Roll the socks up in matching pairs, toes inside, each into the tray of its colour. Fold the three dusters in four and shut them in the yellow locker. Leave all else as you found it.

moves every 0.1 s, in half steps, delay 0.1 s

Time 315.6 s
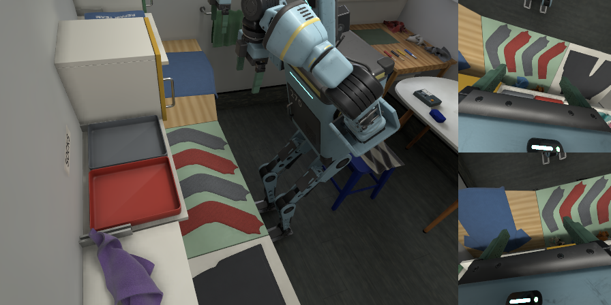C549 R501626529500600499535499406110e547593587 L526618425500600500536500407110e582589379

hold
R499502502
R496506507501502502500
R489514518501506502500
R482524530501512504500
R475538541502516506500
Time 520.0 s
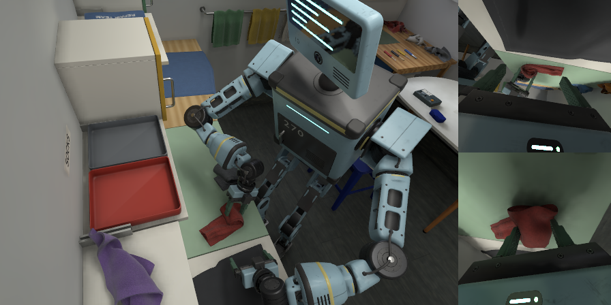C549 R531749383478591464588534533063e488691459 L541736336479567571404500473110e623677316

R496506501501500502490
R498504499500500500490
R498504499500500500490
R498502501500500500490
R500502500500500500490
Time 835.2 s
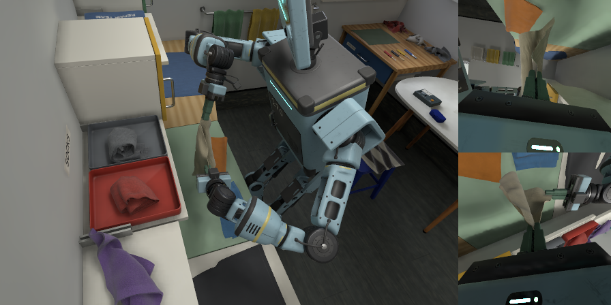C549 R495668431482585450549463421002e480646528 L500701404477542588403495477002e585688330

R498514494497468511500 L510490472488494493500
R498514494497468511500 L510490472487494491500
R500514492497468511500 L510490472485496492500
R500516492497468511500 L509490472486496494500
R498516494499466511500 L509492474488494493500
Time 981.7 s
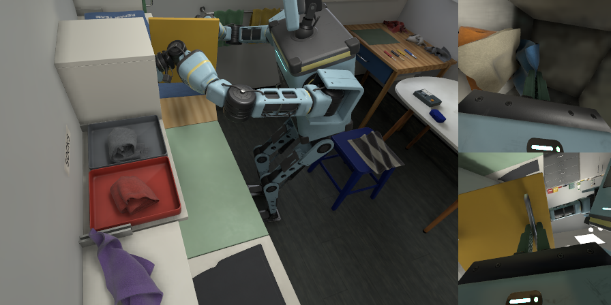C549 R492656516525518405597500526010e525678621 L421653460414539466462408491003e523641426

L518512505504498493500e502494493
L517512508502500493500
L517510508502500493500
hold
hold
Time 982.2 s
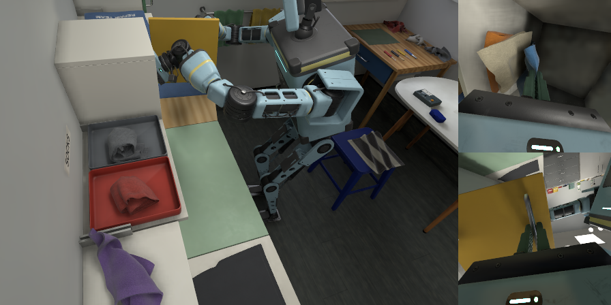C549 R491656516525518405597500526010e525679621 L426656462417545467456411488003e523641424

L499502498499500498500
hold
hold
L507510502503500495500
L516518506506498492500
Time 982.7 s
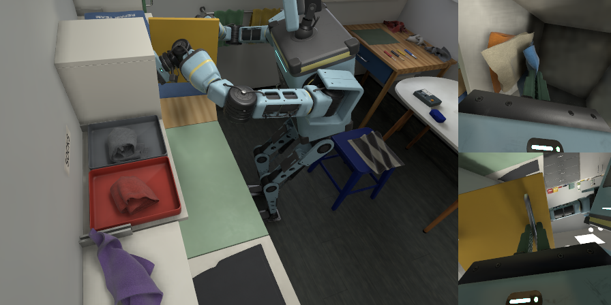C549 R491656516525518405597500526010e525679621 L427657462418546467455411488003e523641424

L519520507505498490500
L516520506505500490500
L514518504506500492500
L512516505507500494500
L511516503505500494500
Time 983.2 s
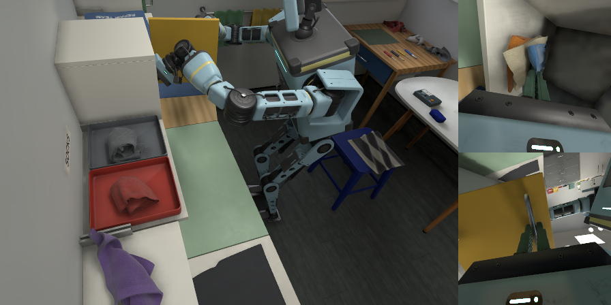C549 R492656516525518405597500525010e525679621 L431662464422554469448416483003e524642423

L509516502505500494500
L505510503
hold
hold
hold
L500500500499500498510
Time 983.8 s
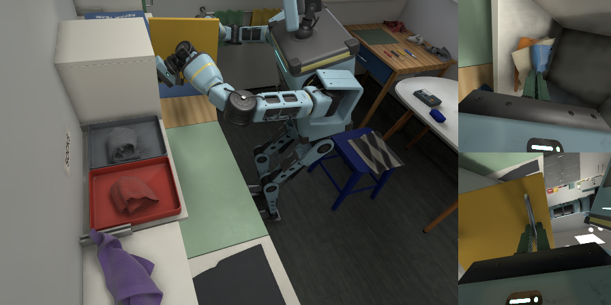C549 R491656516525518405597500526010e525679621 L433664464423557471446418481003e524644422

L500500500499500498509
hold
L500498500500498500505
hold
L502496499500500500503
